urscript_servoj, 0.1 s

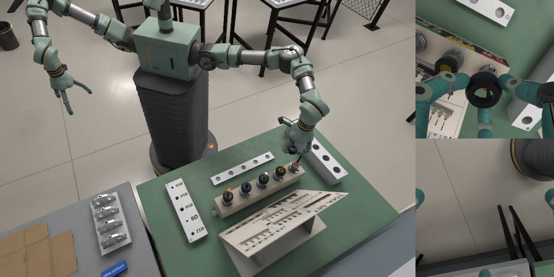R joints -25 134 20 118 -79 74 107, 397 -334 238, 0 0 -100, 0 100 0, 142, tips 0 -82 147, 71 41 147, -71 41 147. L joints 3 104 -8 75 -110 109 139, 325 679 216, 0 -1 -100, -98 -19 0, 36, tips 0 25 146, 24 -14 146, -22 -13 146. Torso joints 338. Base. Camera 972 519 1044, -56 -19 -80, -32 95 1
servoj([-0.4405, 2.3407, 0.3482, 2.0572, -1.3724, 1.2952, 1.8671]) # right
rq_move(0) # right
set_thumb([0.000, -0.082, 0.147]) # right
set_index([0.071, 0.041, 0.147]) # right
set_middle([-0.071, 0.041, 0.147]) # right
servoj([0.0589, 1.8187, -0.1411, 1.3053, -1.9126, 1.8986, 2.4314]) # left
rq_move(190) # left
set_thumb([0.000, 0.025, 0.146]) # left
set_index([0.024, -0.014, 0.146]) # left
set_middle([-0.022, -0.013, 0.146]) # left
set_torso([0.338])
set_base([0.000, 0.000, 0.0000])

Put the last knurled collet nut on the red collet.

servoj([-0.1979, 1.8456, 0.0541, 1.0887, -1.8689, 1.8973, 2.5538]) # left
rq_move(216) # left
set_thumb([0.000, 0.018, 0.143]) # left
set_index([0.014, -0.008, 0.142]) # left
set_middle([-0.011, -0.006, 0.142]) # left
